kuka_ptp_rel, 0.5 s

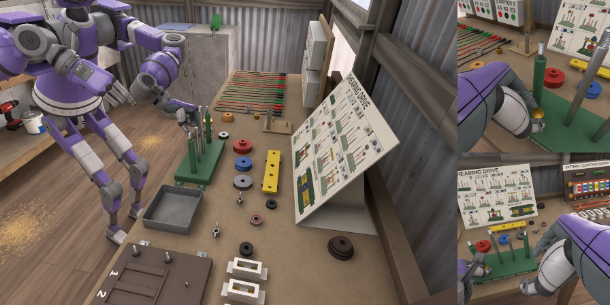R joints 116 80 -74 122 -101 55 -108, 512 -237 240, 14 56 -82, 97 -26 0, 26, tips 15 19 124, 15 75 125, 7 43 75, -10 40 66. L joints 108 1 -97 80 35 -97 157, 610 -67 67, 52 -25 -82, -44 -90 0, 7, tips 15 -31 124, 15 -61 125, 7 -45 63, -10 -43 56. Torso joints 403. Base. Camera 1053 -704 529, -36 73 -58, 90 44 0

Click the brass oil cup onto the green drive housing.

R: PTP_REL {A1 0.01, A2 -0.02, A3 0.01, A4 0.03, A5 -0.03, A6 0.03, A7 0.05}
R: GRIP(25.6)
L: PTP_REL {A1 -0.96, A2 -0.29, A3 -0.35, A4 -0.61, A5 -0.71, A6 0.11, A7 0.68}
L: GRIP(0.0)
